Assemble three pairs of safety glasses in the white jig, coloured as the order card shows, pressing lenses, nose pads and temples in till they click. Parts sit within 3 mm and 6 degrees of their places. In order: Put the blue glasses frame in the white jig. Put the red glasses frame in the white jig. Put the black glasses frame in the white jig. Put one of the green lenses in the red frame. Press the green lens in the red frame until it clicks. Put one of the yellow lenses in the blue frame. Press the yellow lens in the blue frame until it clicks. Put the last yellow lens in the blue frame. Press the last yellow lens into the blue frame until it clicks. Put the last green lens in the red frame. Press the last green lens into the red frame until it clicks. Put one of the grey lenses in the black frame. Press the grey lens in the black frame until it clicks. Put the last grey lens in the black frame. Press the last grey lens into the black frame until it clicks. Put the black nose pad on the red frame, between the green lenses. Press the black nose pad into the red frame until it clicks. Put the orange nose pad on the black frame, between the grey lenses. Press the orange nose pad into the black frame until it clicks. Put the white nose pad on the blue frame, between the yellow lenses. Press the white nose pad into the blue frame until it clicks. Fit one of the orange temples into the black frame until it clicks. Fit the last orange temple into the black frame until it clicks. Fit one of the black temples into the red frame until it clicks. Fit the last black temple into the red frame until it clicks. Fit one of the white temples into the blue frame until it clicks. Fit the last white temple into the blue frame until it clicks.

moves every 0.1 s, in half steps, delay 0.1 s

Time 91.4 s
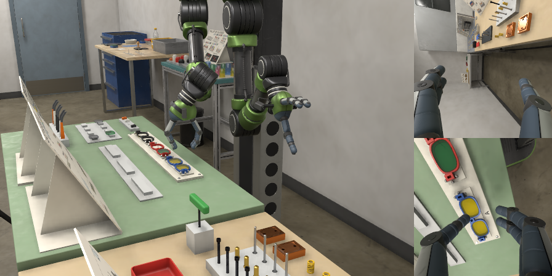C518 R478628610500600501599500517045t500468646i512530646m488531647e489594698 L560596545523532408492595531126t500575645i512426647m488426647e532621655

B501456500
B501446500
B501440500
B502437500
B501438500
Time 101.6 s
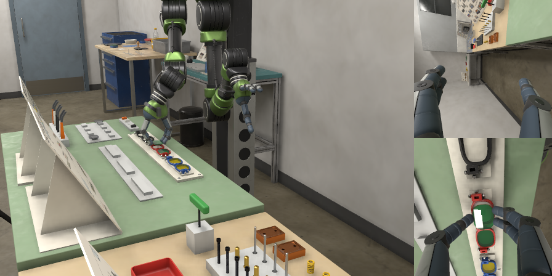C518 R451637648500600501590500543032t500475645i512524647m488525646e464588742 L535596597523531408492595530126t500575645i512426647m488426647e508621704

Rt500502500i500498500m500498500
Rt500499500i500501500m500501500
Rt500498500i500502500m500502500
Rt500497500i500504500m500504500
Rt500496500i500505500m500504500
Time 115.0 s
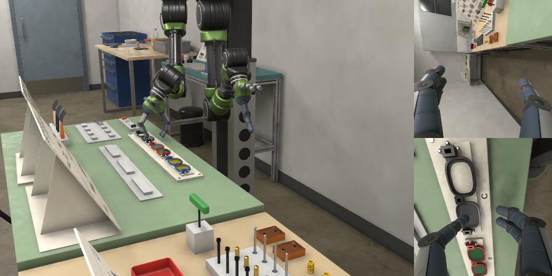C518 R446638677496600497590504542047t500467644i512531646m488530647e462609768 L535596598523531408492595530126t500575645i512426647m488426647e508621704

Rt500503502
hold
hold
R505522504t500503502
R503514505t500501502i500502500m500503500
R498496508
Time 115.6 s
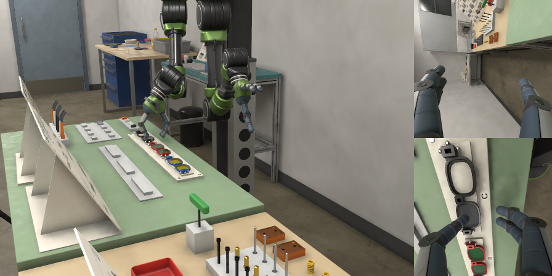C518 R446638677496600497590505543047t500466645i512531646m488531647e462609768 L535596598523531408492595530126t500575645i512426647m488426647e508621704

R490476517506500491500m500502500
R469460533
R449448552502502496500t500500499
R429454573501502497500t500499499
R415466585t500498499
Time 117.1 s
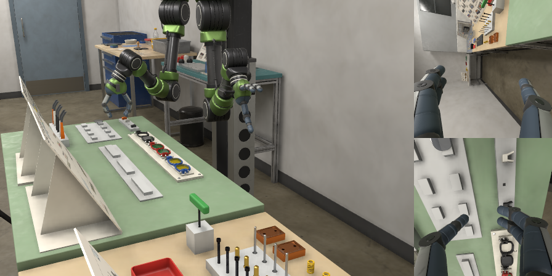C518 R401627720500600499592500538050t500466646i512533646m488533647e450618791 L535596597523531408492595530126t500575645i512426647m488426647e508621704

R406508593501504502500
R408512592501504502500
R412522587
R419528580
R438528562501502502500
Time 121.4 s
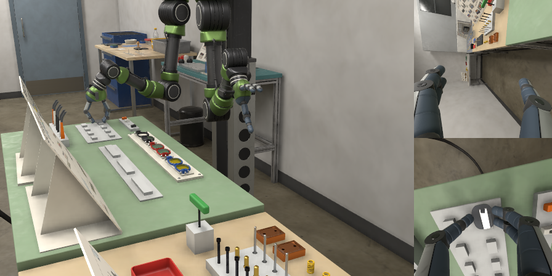C518 R374641746500600500595500532032t500475645i512523647m488525647e450620804 L535596597523531408492595530126t500575645i512426647m488426647e508621704

R520464484
R538456467
R559454445500502500500
R575456429
R586466417
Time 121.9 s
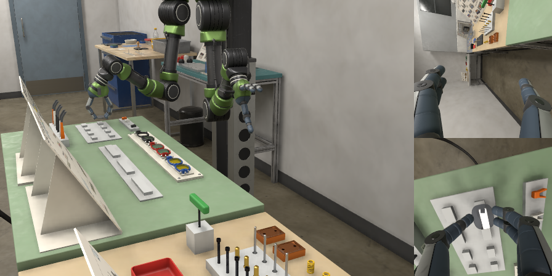C518 R379634741500600500595500532032t500475645i512523647m488525647e449620801 L535596597523531408492595530126t500575645i512426647m488426647e508621704

R593472412
R596480410
R596484410499502498500
R596490410
R596492410
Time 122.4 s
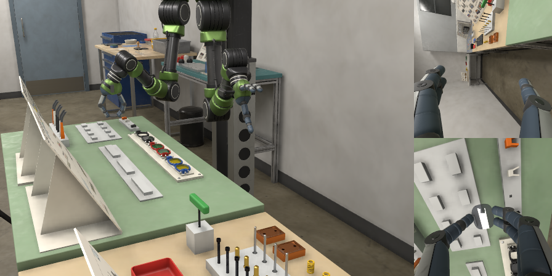C518 R400628720499600500595500531032t500475645i512523647m488525647e450618790 L535596597523531408492595530126t500575645i512426647m488426647e508621704

R596496410
R596498410
R596504410
R593512412497502499500
R584524421
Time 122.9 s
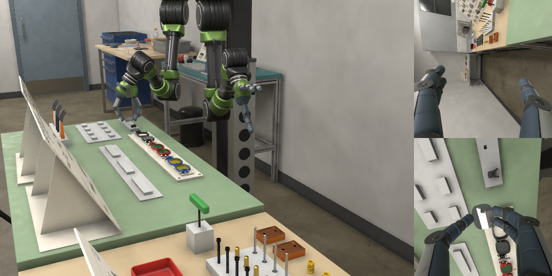C518 R418628703500600500595500531032t500475645i512523647m488525647e453615781 L535596597523531408492595530126t500575645i512426647m488426647e508621704

R571532434
R550534456
R529532475
R515520490500500500500
hold
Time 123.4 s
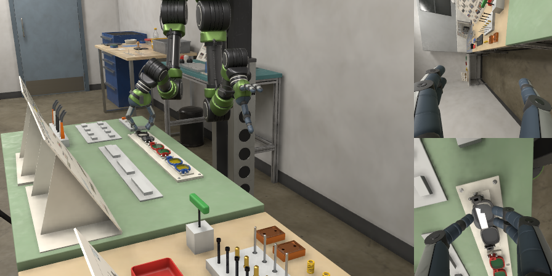C518 R432635689500600500595500530032t500475645i512523647m488525647e457612774 L535596597523531408492595530126t500575645i512426647m488426647e508621704

hold
hold
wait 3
R499504503499496498500
R499508503499494498500
R499510503499492498500
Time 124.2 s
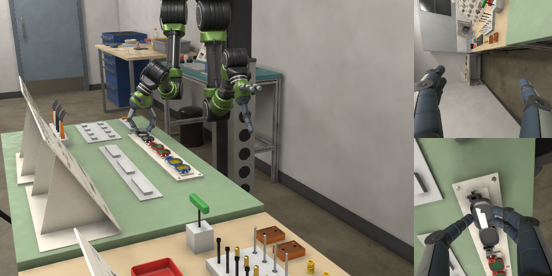C518 R433636689500600500595500531032t500475645i512523647m488525647e457613774 L535596597523531408492595530126t500575645i512426647m488426647e508621704

R499510503t500506498i500494498m500494498
R501506502500496500500t500502500i500498500m500498500
Rt500499500i500501500m500501500
R501500502t500498500i500503500m500502500
Rt500497500i500504500m500503500
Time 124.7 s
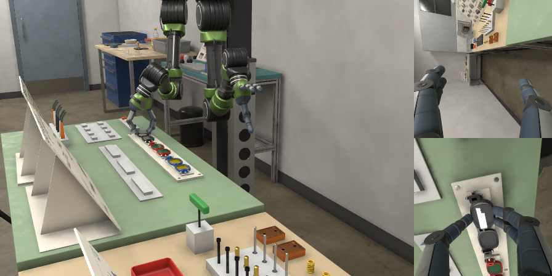C518 R432638689501600500594500534035t500473645i512524647m488526647e457613775 L535596597523531408492595530126t500575645i512426647m488426647e508621704

Rt500496500i500504500m500504500
Rt500496500i500505500m500504500
hold
Rt500498500
hold
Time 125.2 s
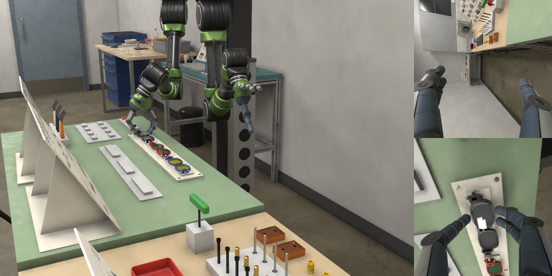C518 R432638689501600500594500534045t500468645i512531647m488531647e457613775 L535596597523531408492595530126t500575645i512426647m488426647e508621704

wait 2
R506496505
R515492507500502500500
R531490513500504500500
R545494515500506500500
R542504515500506500500
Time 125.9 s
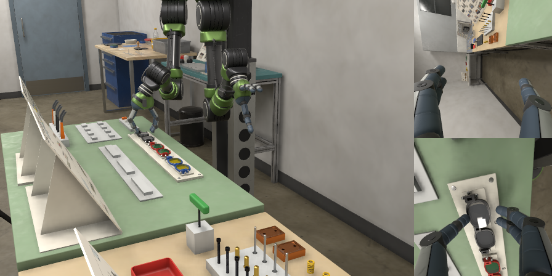C518 R435637690501600500595500533046t500468645i512531647m488531647e458613775 L535596597523531408492595530126t500575645i512426647m488426647e508621704

R531514513
R517522508
R511530505500502500500
R505534504t500505500
R505536504
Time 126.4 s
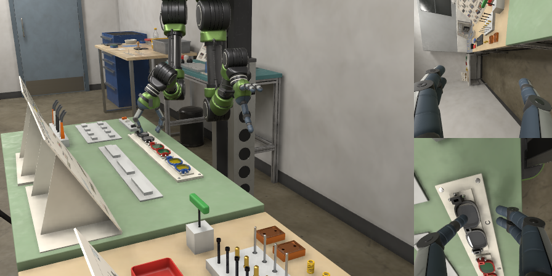C518 R440638691497600497596503529050t500464645i512531647m488531647e460614778 L535595598523531408492595530126t500575645i512426647m488426647e508621704

R505536504505498494500t500506501
Rt500506502
Rt500507502
Rt500508502
hold
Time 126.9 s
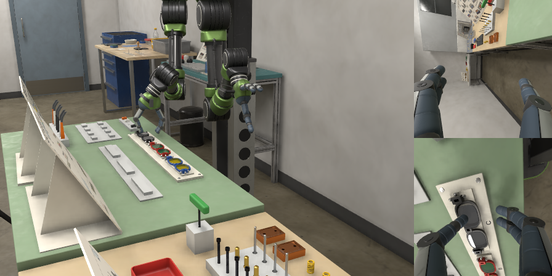C518 R440638691495600496596506529049t500465645i512531647m488531647e460614778 L535596598523531408492595530126t500575645i512426647m488426647e508621704

Rt500509502
R506532505t500509501
R506528505t500509501
R506522505t500510501
R505512504
R505506507t500511500
R505506507t500512499
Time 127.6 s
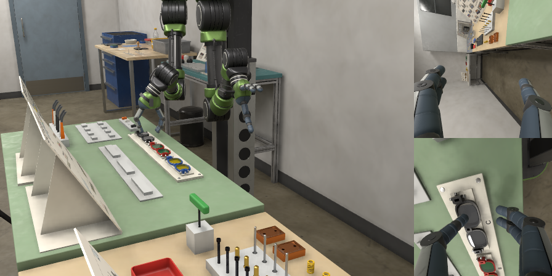C518 R440637691496600498596504529049t500465647i512531647m488531647e460614777 L535596597523531408492595530126t500575645i512426647m488426647e508621704

R503506508
R502506511t500511498
R502508511t500510498
R501508509t500507498
Rt500504499
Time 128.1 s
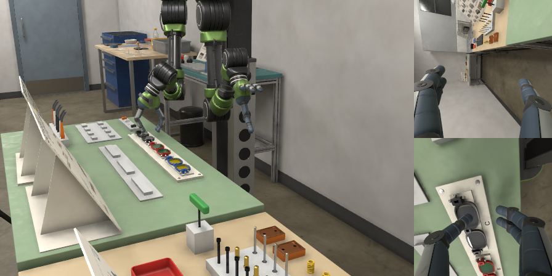C518 R440637692499600499595502530040t500474646i512531647m488531647e460614778 L535596597523531408492595530126t500575645i512426647m488426647e508621704

Rt500502499
Rt500499500
Rt500498500
Rt500497500
Rt500496501
Rt500495501
Rt500494501
Rt500493501
Rt500493501
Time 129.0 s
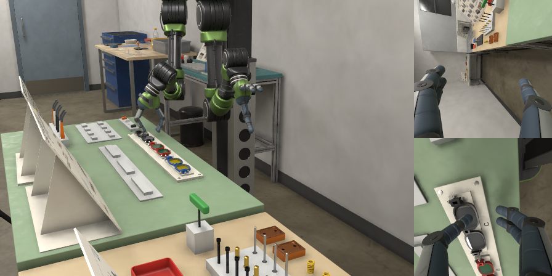C518 R440637692500600499595501530041t500473644i512531647m488531647e460614778 L535596597523531408492595530126t500575645i512426647m488426647e508621704

Rt500492502
hold
Rt500493502
hold
Rt500494501
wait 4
R500500500
R502492496t500497501
R508488480
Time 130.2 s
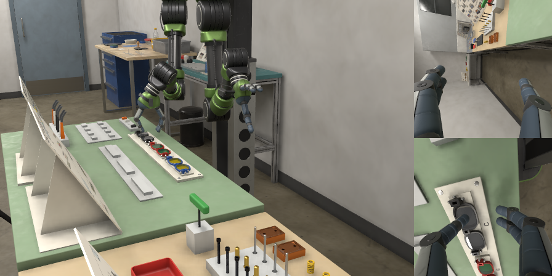C518 R440637692499600499595501530047t500467646i512531647m488531647e460614778 L535596597523531408492595530126t500575645i512426647m488426647e508621704

R515486465t500500499
R523490455t500503499
R524498457t500504499
R517506469
R509510484
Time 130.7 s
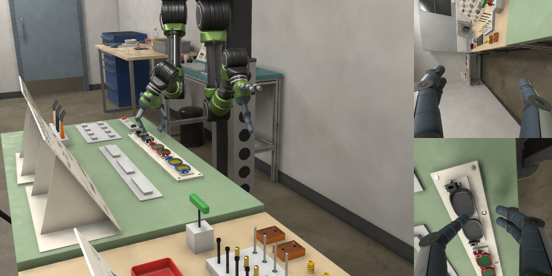C518 R444636684500600500595500530047t500467645i512531647m488531647e461611770 L535596597523531408492595530126t500575645i512426647m488426647e508621704

R502508499
R499504506
R497502509
R498500511
R498500511
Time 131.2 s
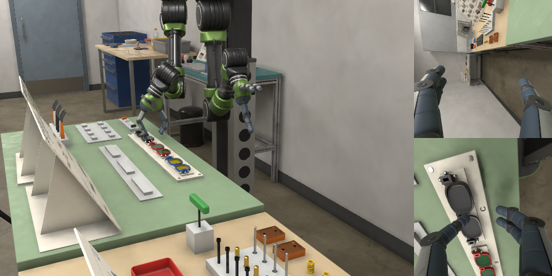C518 R444637684500600500595500530046t500468645i512531647m488531647e461611770 L535596597523531408492595530126t500575645i512426647m488426647e508621704

hold
hold
hold
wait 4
R498496508
R494492516
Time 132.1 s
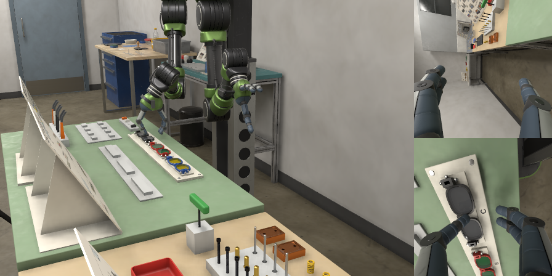C518 R443637685500600500595500530046t500468645i512531647m488531647e461611771 L535596597523531408492595530126t500575645i512426647m488426647e508621704

R487494531
R483498539
R484508537
R489516527
R496524515
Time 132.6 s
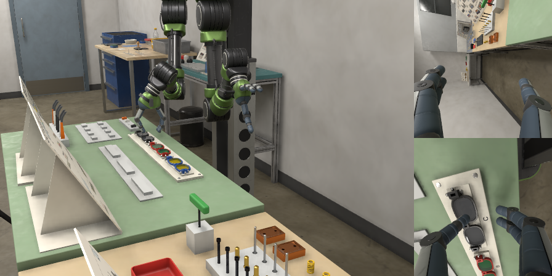C518 R440637690500600500595500530046t500468645i512531647m488531647e460614777 L535596597523531408492595530126t500575645i512426647m488426647e508621704

R498528508
R500532507
R501534509t500498502
R501532509
R501532509t500497503
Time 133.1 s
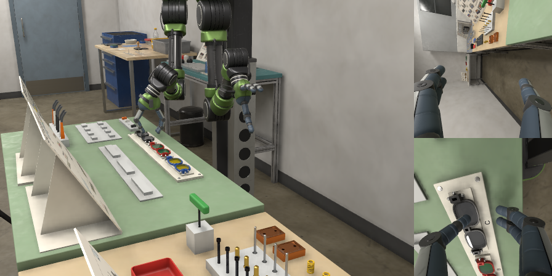C518 R440638691497600498595503530044t500470644i512531647m488531647e460614778 L536596597523531408492595530126t500575645i512426647m488426647e508621704

hold
Rt500496503
Rt500495503
hold
R500528510t500495503
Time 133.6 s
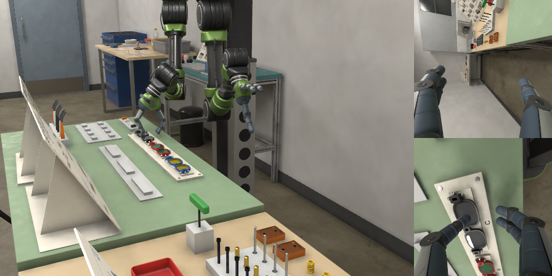C518 R440638691496600497595504530044t500470644i512531647m488531647e460614778 L536596597523531408492595530126t500575645i512426647m488426647e508621704

R498520508t500495503
R498506511t500494503
R493486515
R483466529504498492500t500504501i500494500m500494500
R472448544502496496500t500506499
R458442563501492497500t500504498i500499499m500499499
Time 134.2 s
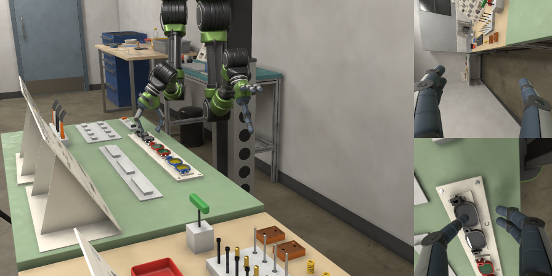C518 R439636692499600499595501531047t500466647i512530647m488530647e460614778 L535596597523531408492595530126t500575645i512426647m488426647e508621704

R447454582500490500500t500507498i500496499m500496499
R436472595502490499500t500502500i500499500m500498500
R430490604500490500500
R431508601500488500500
R436522595500488500500
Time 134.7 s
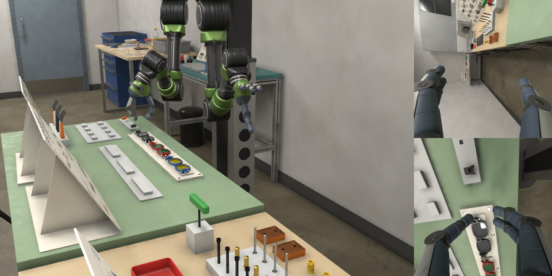C518 R428628709500600499593500537034t500474646i512525647m488525647e456617788 L535596597523531408492595530126t500575645i512426647m488426647e508621704

R450530576501490502500
R465532555501494502500
R481526532
R491514516500498500500
R497506507
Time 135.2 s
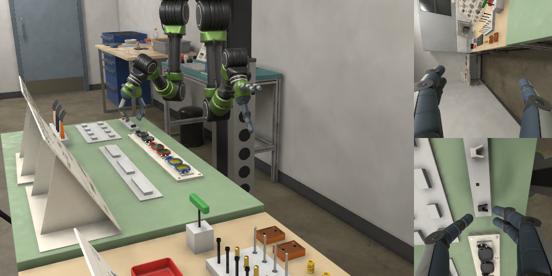C518 R417634723500600500590500543034t500474646i512525647m488525647e457620803 L535596597523531408492595530126t500575645i512426647m488426647e508621704

hold
hold
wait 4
R501504502
R501512502
R502522503
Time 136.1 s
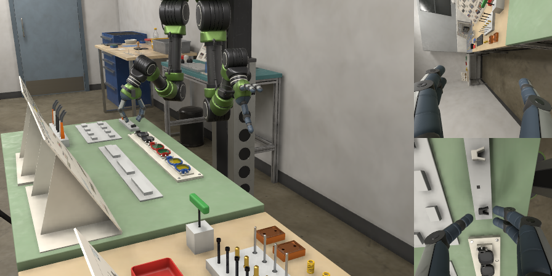C518 R417634724500600500590500543034t500474646i512525647m488525647e457620803 L535596597523531408492595530126t500575645i512426647m488426647e508621704

R502528503
R502526503
R502522503
hold
R501506502
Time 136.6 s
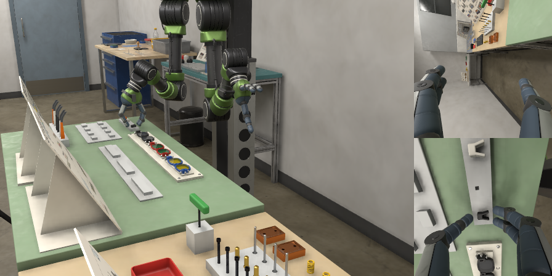C518 R417640724500600500590500543034t500474646i512525647m488525647e458621806 L535596597523531408492595530126t500575645i512426647m488426647e508621704

hold
Rt500505500i500495500m500495500
Rt500506500
Rt500506500i500495500m500495500
Rt500506500i500495500m500495500
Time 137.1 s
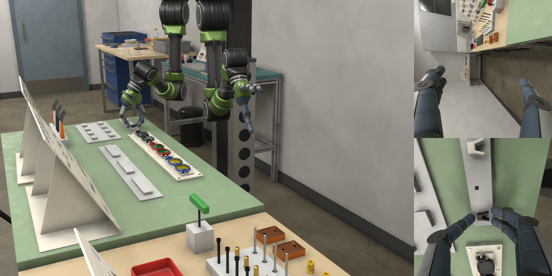C518 R417640724500600500590500543025t500479646i512521647m488520647e458621806 L535596597523531408492595530126t500575645i512426647m488426647e508621704

Rt500506500i500495500m500498500
Rt500503500i500499500m500499500
Rt500505498i500496499m500496499
Rt500506497i500495498m500495498
hold
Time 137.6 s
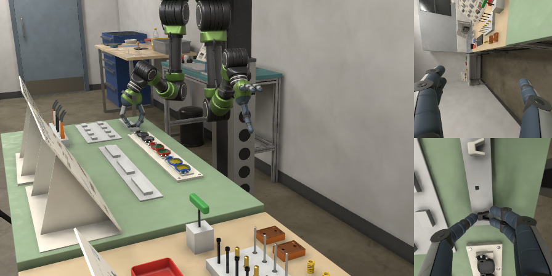C518 R417640724500600500590500543020t500482646i512520647m488518647e458621806 L535596597523531408492595530126t500575645i512426647m488426647e508621704

Rt500506498i500493498m500495498
Rt500506498m500494498
Rt500507498i500492498
Ri500491497m500493498
Rt500508497i500490497m500492498
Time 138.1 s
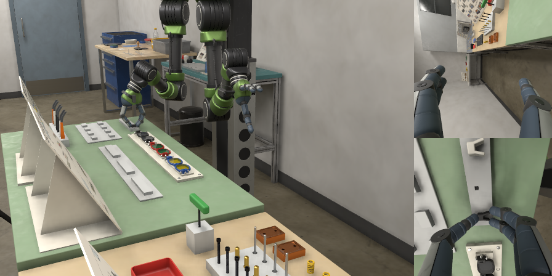C518 R417640724500600500590500543017t500484645i512519647m488518646e458621806 L535596597523531408492595530126t500575645i512426647m488426647e508621704

hold
R501494502t500510496m500492497
R503486501
R506474488
R514460471
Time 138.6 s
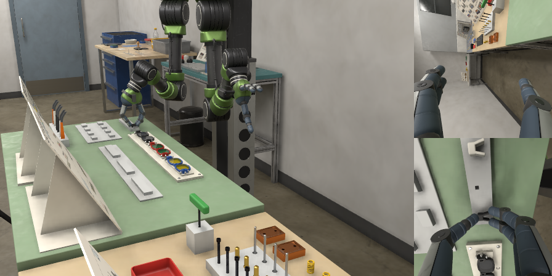C518 R418638723500600500590500543016t500484645i512518646m488517646e458621804 L535596597523531408492595530126t500575645i512426647m488426647e508621704

R524452447
R536452422
R544460402
R551468390
R553474383
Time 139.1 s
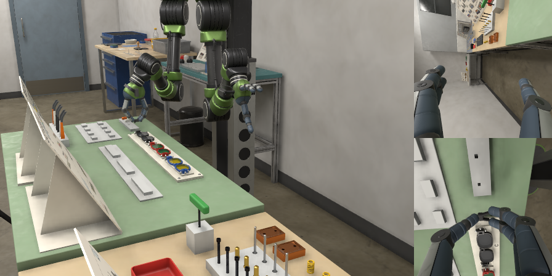C518 R425630706500600500590500543016t500485645i512518646m488517646e455617787 L535596597523531408492595530126t500575645i512426647m488426647e508621704

R553478383
R553482383
R553486383
R555490382
R555492382
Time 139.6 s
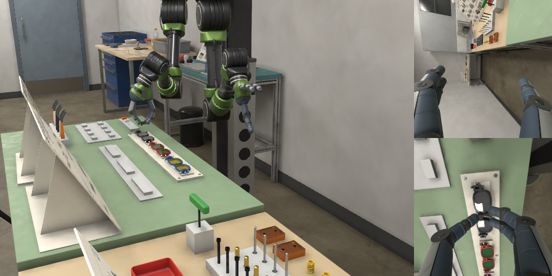C518 R436627681500600500590500543016t500485645i512518646m488517646e457608766 L535596597523531408492595530126t500575645i512426647m488426647e508621704

R555494382
R555496382
R553500383
R553506383
R549516391
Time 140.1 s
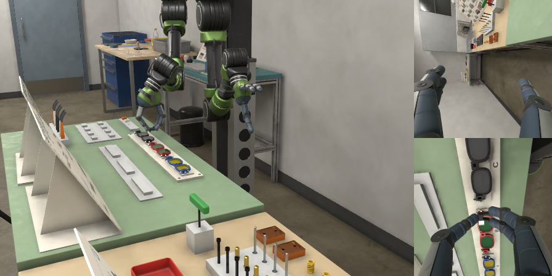C518 R447627656500600501590500543016t500485645i512518646m488517646e462593747 L535596597523531408492595530126t500575645i512426647m488426647e508621704

R544528405
R532534427
R522532454
R511524478
hold
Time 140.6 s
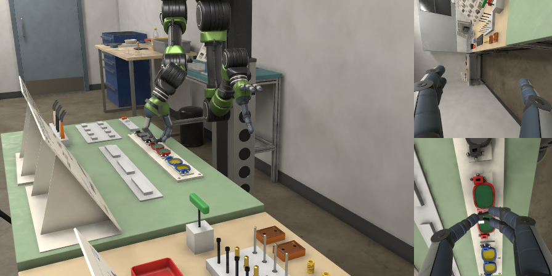C518 R454633640500600500590500543016t500485645i512518646m488517646e465578735 L535596597523531408492595530126t500575645i512426647m488426647e508621704

hold
R501500502
hold
hold
hold
hold
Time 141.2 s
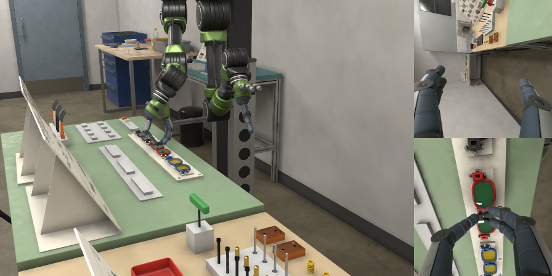C518 R454634640500600500590500543016t500485645i512518646m488517646e465578735 L535596597523531408492595530126t500575645i512426647m488426647e508621704

hold
R499500503503498498500
R498504501508496497500
R497510499511492495500
R498514501513492494500
R500514500510492493500
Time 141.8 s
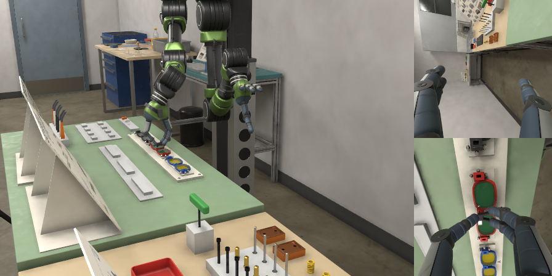C518 R454635640503600505589495546016t500485645i512518646m488517646e464573732 L535596597523531408492595530126t500575645i512426647m488426647e508621704

R502510503
hold
hold
R501502504
hold
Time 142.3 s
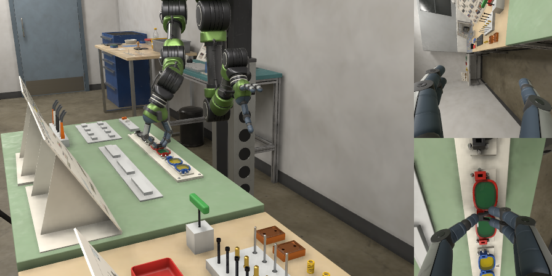C518 R454637640504600508587492548016t500485644i512518647m488517646e464570730 L535596597523531408492595530126t500575645i512426647m488426647e508621704

hold
hold
Rt500508497m500491497
hold
hold
R501498504
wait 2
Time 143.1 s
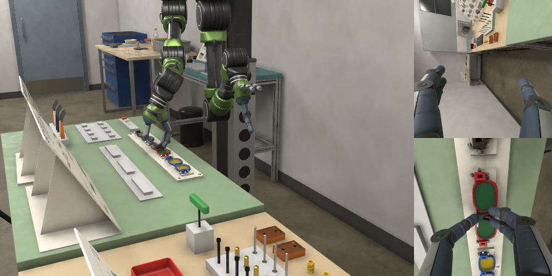C518 R454637640504600508587492548016t500484644i512518647m488517646e464571730 L535596597523531408492595530126t500575645i512426647m488426647e508621704

hold
Rt500504499i500496499m500495499
Rt500501500i500499500m500499500
Rt500499500i500502500m500502500
Rt500498500i500503500m500503500
Rt500496500i500504500m500504500
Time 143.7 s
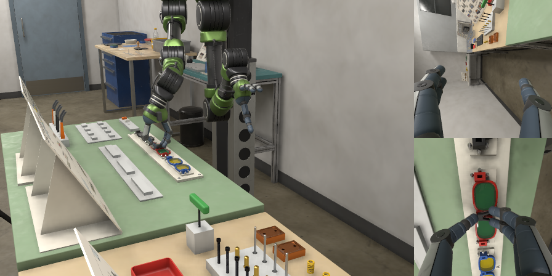C518 R454637640504600508587492548018t500483645i512519647m488518647e464571730 L535596597523531408492595530126t500575645i512426647m488426647e508621704

hold
Rt500496500
Rt500497500
Rt500497500m500501500
hold
